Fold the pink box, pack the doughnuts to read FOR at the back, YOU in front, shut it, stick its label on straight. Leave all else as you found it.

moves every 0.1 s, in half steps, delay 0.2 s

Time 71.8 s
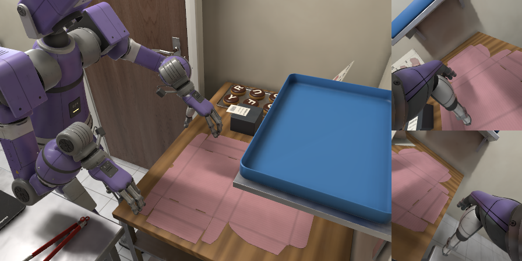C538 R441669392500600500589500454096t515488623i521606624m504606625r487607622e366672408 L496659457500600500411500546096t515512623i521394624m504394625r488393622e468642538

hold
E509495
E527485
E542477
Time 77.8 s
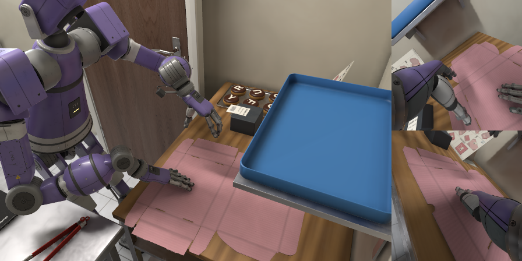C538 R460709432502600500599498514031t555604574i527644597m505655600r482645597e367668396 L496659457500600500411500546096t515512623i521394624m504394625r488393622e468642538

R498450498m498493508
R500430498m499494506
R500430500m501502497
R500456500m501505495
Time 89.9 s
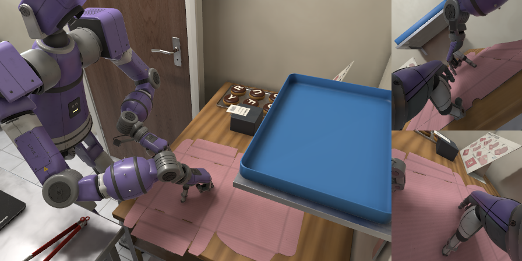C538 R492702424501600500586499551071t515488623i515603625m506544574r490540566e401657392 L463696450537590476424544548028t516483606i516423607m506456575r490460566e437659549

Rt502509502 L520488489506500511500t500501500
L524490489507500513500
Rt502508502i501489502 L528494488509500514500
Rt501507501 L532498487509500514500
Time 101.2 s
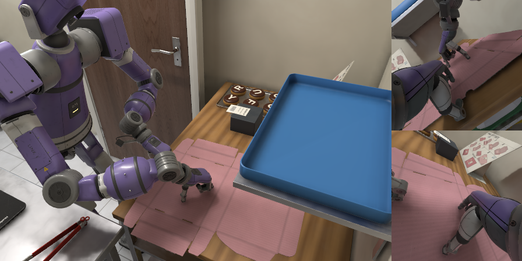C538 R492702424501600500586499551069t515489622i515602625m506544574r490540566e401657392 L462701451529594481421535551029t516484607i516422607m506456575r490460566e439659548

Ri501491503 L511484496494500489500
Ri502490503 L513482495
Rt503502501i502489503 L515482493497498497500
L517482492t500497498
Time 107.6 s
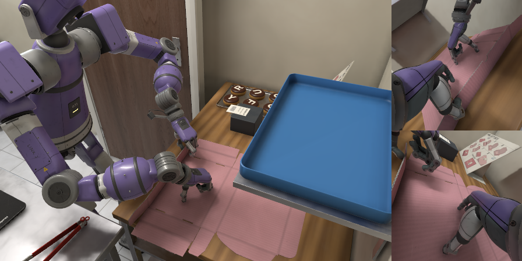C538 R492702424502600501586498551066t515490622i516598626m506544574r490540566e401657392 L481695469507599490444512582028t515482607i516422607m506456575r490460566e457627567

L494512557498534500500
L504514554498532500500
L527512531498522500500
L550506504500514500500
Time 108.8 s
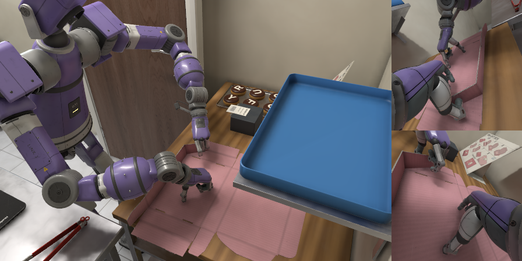C538 R492702424501600501586498551066t515490622i515598625m506544574r490540566e401657392 L493698467501599486489514598029t516483607i516422607m506456575r490460566e469620558

L465502452500512500500
L465502471500510500500
L465502481500508500500
L466500483500508500500
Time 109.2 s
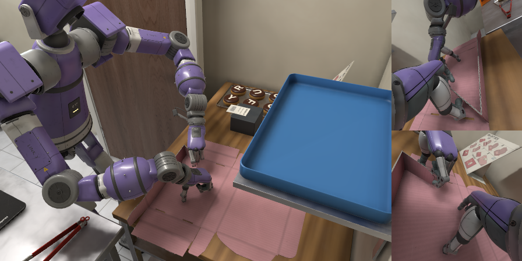C538 R492702424501600501586498551066t515490622i516598625m506544574r490540566e401657392 L487698456500599486499514599029t516483607i516422607m506456575r490460566e472623551

L456500485500510500500
L448500489500512502500
L460502496500508502500
L484496499
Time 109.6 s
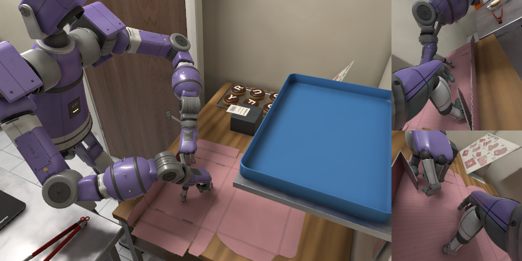C538 R492702424501600501586498551066t515490622i515598625m506544574r490540566e401657392 L478697452499599486506514599029t516483607i516422607m506456575r490460566e472625550

L513472503502498500500
L539446508506494499500
L560444522506492499500t501500500
L572460538504494501500
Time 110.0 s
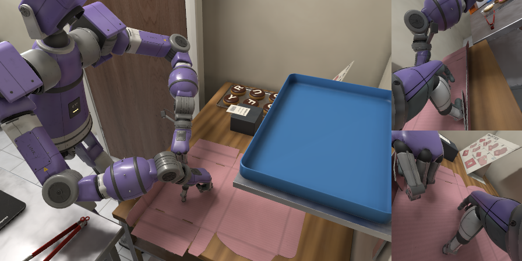C538 R492702424501600501586498551066t515490622i515598625m506544574r490540566e401657392 L476694453499599487507513599029t515483607i516422607m506456575r490460566e473622552

L579482554502494502500
L583496562
L584504566502496500500
L583504564
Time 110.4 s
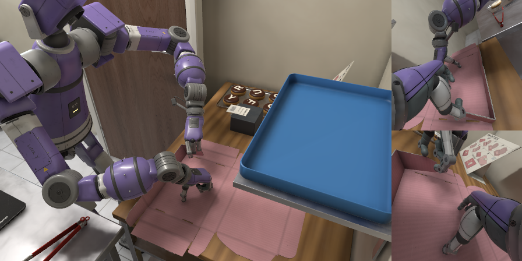C538 R492702424501600501586498551066t515490622i516598625m506544574r490540566e401657392 L491686461500599490503510599029t516483607i516422607m506456575r490460566e471617557

L584502566502496500500e496492509
L579508565e500494502
L570524557502498500500
L557548547502498500500
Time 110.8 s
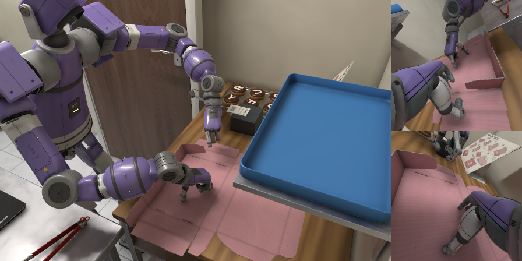C538 R492702424501600501586498551066t515490622i515598625m506544574r490540566e401657392 L508687475500600490500510600029t516483607i516422607m506456575r490460566e470615559

L533570530
L516576515
L504556507
hold
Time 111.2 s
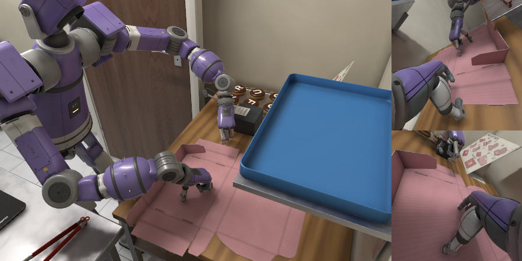C538 R492702424501600501586498551066t516490622i515598625m506544574r490540566e401657392 L518700484500600491500509600029t516483607i516422607m506456575r490460566e471622554

L502504500
hold
hold
hold
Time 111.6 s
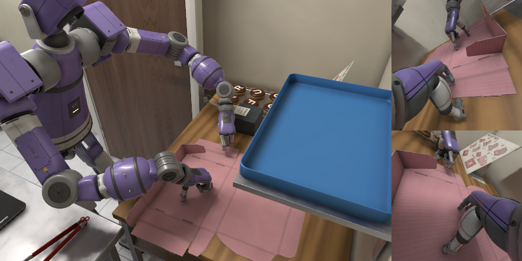C538 R492702424501600501586498551066t516490622i516598625m506544574r490540566e401657392 L518702484500600491500509600029t516483607i516422607m506456575r490460566e471623554

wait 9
Ri500493501
hold
hold
Ri500493502
hold
hold
hold
hold
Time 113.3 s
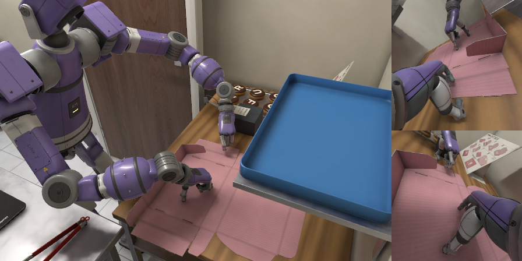C538 R492702424501600501586499551066t516490622i515599626m506544574r490540566e401657392 L518702484500600491500509600029t516483607i516422607m506456575r490460566e471623554

Ri500494501
hold
Ri500495501
hold
hold
hold
hold
hold
hold
Ri501495501
Ri501496501
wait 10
Ri500496500
hold
hold
Ri500496501
Ri501494502
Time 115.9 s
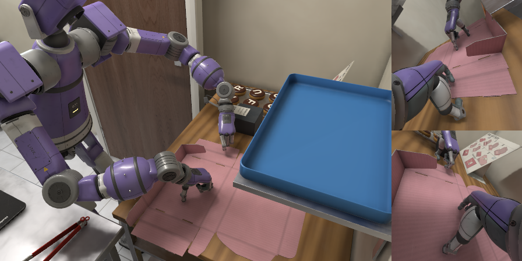C538 R492702424501600501586499551066t516490622i516599625m506544574r490540566e401657392 L518702484500600491500509600029t516483607i516422607m506456575r490460566e471623554

Ri501493502
Ri501493502
Ri501492502
hold
hold
hold
hold
Ri501493501
hold
Ri500494501
hold
Ri500493501
Ri501493502
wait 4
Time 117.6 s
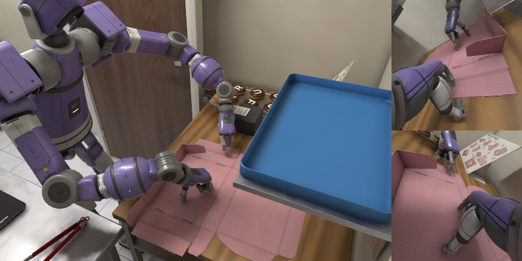C538 R492702424501600501586499551066t516490622i515599626m506544574r490540566e401657392 L518702484500600491500509600029t516483607i516422607m506456575r490460566e471623554

hold
Ri500494501
Ri500495501
hold
Ri501496501
hold
hold
Ri501497500
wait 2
Ri500496501
Ri500495501
Ri500494502
Ri501493502 L507510496
L516524490500502500500
Ri501493501 L513526485
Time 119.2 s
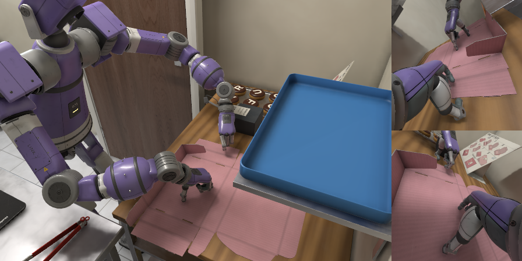C538 R492702424501600500586499551066t516490622i515599625m506544574r490540566e401657392 L518702484500600491499509600029t516483607i516422607m506456575r490460566e471624553

L502514481
L495506485
L495506487
Ri501492502 L496506491
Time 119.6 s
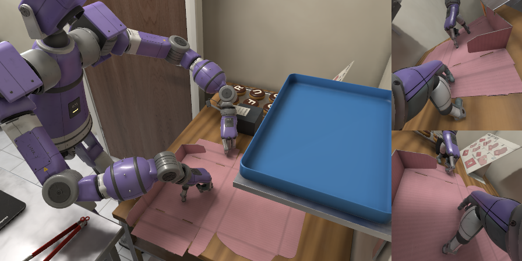C538 R492702424501600500586499551066t516490622i515599625m506544574r490540566e401657392 L520705481500600492500508600029t516483607i516422607m506456575r490460566e472626550

L496504491498502502500
L496498493
L496490493
L496480493
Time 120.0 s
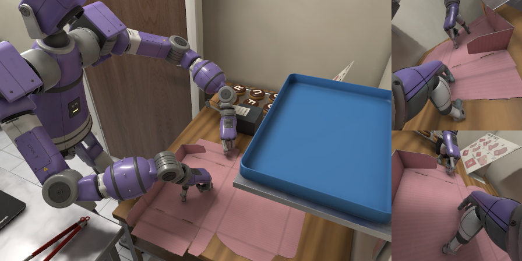C538 R492702424501600500586499551066t516490622i515598626m506544574r490540566e401657392 L519705481500600492501508600030t515485607i516422607m506456575r490460566e472626549

L496472491t502498499
L496468489e504476509
L495462485
L491458479t503497498
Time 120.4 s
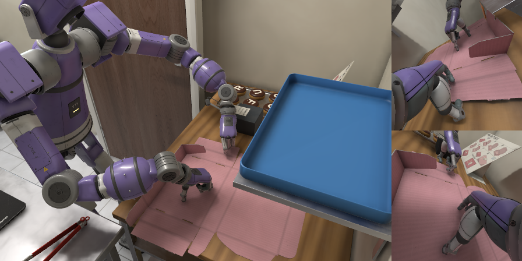C538 R492702424501600501586498551066t516490622i515598626m506544574r490540566e401657392 L519701480500600491501509600030t515485607i516422607m506456575r490460566e472623551

L488456474
L487454466
Ri500493501 L486454462t500501500
L480458455
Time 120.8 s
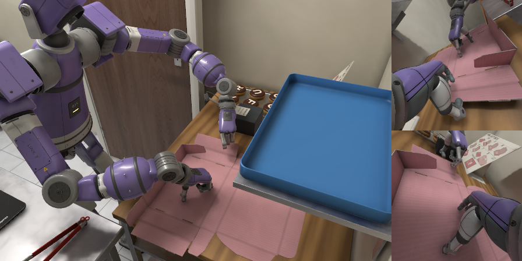C538 R492702424501600501586498551066t516490622i516598626m506544574r490540566e401657392 L517691475500600491501509600027t517482606i516422607m506456575r490460566e473619553

L476466448t499502500
L473480440t499501500
L472490437
L472502437e518500470
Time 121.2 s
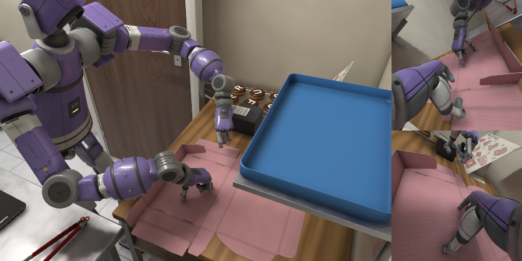C538 R492702424501600501586499551066t516490622i515599625m506544574r490540566e401657392 L512684465500600491501509600029t517483607i516422607m506456575r490460566e475617551

L474510438
L504494462498494500500
L548466494498488500500
L582458521498484498500
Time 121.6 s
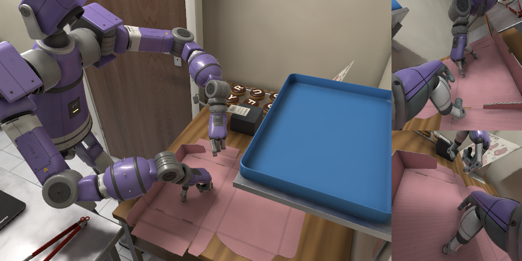C538 R492702424501600501586499551066t516490622i515599625m506544574r490540566e401657392 L507684453499600491500509600029t516483607i516422607m506456575r490460566e479617544

Ri501493502 L591474533498486498500
L592494537498488500500
L592508539500490500500
L587526541500490500500
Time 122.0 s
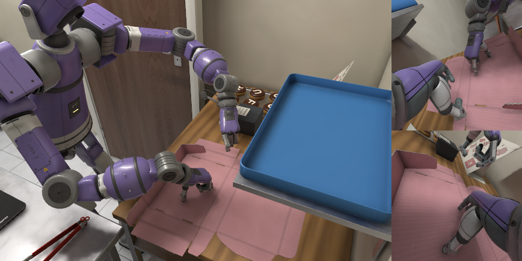C538 R492702424501600501586499551066t516490622i515598626m506544574r490540566e401657392 L523678458501599489491511599029t516483607i516422607m506456575r490460566e479616543

L580540538500490500500
L558560530e507526456
Ri501494501 L530576518
L512584508
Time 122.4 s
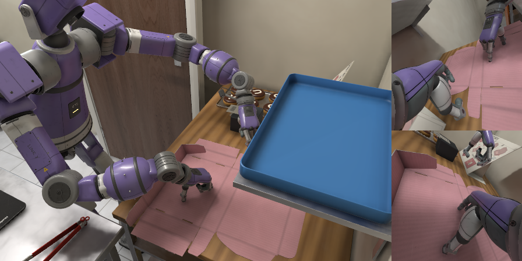C538 R492702424501600501586499551066t516490622i515598626m506544574r490540566e401657392 L541685466500599489484511598029t516483607i516422607m506456575r490460566e481621535

L503588505
L500564502
L500528500
hold
